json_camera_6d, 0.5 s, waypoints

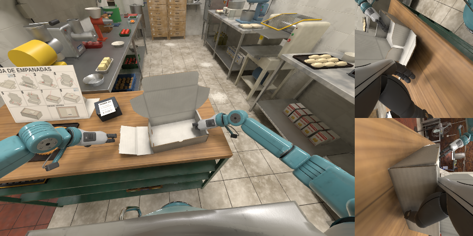R 124 41 672, -17 5 98, -97 17 -17, 4, tips 16 38 124, 21 56 124, 5 56 125. L -350 108 541, -37 27 89, -90 11 -41, 85, tips 15 4 124, 21 -96 125, 4 -97 125. Base. Camera 558, 0 -65 -76
{"right": {"position": [0.124, 0.041, 0.672], "rotation": [0.178, 0.984, -0.017, -0.970, 0.173, -0.173], "gripper": 0.004, "thumb": [0.016, 0.038, 0.124], "index": [0.021, 0.056, 0.124], "middle": [0.005, 0.056, 0.125]}, "left": {"position": [-0.350, 0.108, 0.541], "rotation": [0.210, 0.956, -0.202, -0.905, 0.112, -0.410], "gripper": 0.085, "thumb": [0.015, 0.004, 0.124], "index": [0.021, -0.096, 0.125], "middle": [0.004, -0.097, 0.125]}, "base": [0.000, 0.000, 0.000]}

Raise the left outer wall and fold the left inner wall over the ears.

{"right": {"position": [0.124, 0.046, 0.677], "rotation": [0.180, 0.984, 0.009, -0.969, 0.179, -0.169], "gripper": 0.000, "thumb": [0.019, 0.065, 0.111], "index": [0.020, 0.041, 0.117], "middle": [0.004, 0.048, 0.121]}, "left": {"position": [-0.298, 0.101, 0.561], "rotation": [0.208, 0.958, -0.196, -0.961, 0.163, -0.223], "gripper": 0.085, "thumb": [0.015, 0.003, 0.125], "index": [0.021, -0.097, 0.125], "middle": [0.004, -0.097, 0.125]}, "base": [0.000, 0.000, 0.000]}
